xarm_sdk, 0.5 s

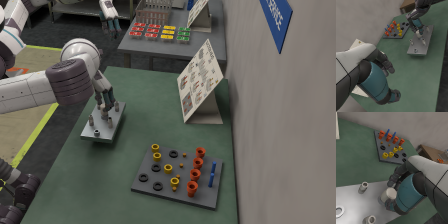R 521 191 143, 1 0 -100, 77 -64 1, 33, tips 20 31 153, 34 84 155, 8 84 154. L 453 579 303, 0 0 -100, -71 71 0, 50, tips 21 -23 153, 30 -93 155, 6 -94 154. Base. Camera 888 -952 981, -6 81 -59, 99 12 6
right.set_servo_cartesian([521.0, 190.9, 142.5, 179.5, -0.5, 50.1])
right.set_gripper_position(236)
right.move_thumb(20.2, 30.7, 152.7)
right.move_index(34.2, 84.1, 154.7)
right.move_middle(8.4, 84.1, 154.1)
left.set_servo_cartesian([452.6, 578.5, 302.9, 180.0, 0.1, -135.1])
left.set_gripper_position(356)
left.move_thumb(21.3, -23.0, 153.2)
left.move_index(29.7, -92.8, 154.6)
left.move_middle(6.0, -93.6, 154.3)
base.move(0.0, 0.0, 0.0)

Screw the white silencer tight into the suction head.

right.set_servo_cartesian([509.2, 179.1, 189.0, 181.5, 1.1, 59.7])
right.set_gripper_position(329)
right.move_thumb(20.9, 24.8, 153.2)
right.move_index(33.5, 91.2, 154.7)
right.move_middle(9.4, 91.5, 154.1)
left.set_servo_cartesian([452.4, 578.3, 303.0, 180.0, 0.2, -135.1])
left.set_gripper_position(352)
left.move_thumb(21.3, -23.1, 153.2)
left.move_index(29.7, -92.8, 154.7)
base.move(-0.2, 0.0, 0.0)
